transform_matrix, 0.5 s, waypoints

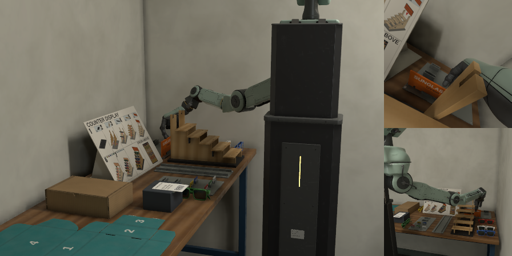R 463 712 86, -13 8 -99, 3 100 8, 16, tips 20 39 149, 31 74 150, 8 74 150, -13 48 80. Base. Camera -1828 -140 656, 93 30 -21, 30 -95 -1
matrix: -0.991 0.026 -0.133 0.463 0.015 0.997 0.079 0.712 0.134 0.076 -0.988 0.086; gripper: 0.016; thumb: 0.020 0.039 0.149; index: 0.031 0.074 0.150; middle: 0.008 0.074 0.150; ring: -0.013 0.048 0.080
base: 0.000 0.000 0.000

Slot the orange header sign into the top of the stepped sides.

matrix: -0.990 0.026 -0.141 0.463 0.015 0.997 0.076 0.712 0.143 0.073 -0.987 0.073; gripper: 0.015; thumb: 0.020 0.040 0.149; index: 0.031 0.073 0.150; middle: 0.008 0.073 0.150
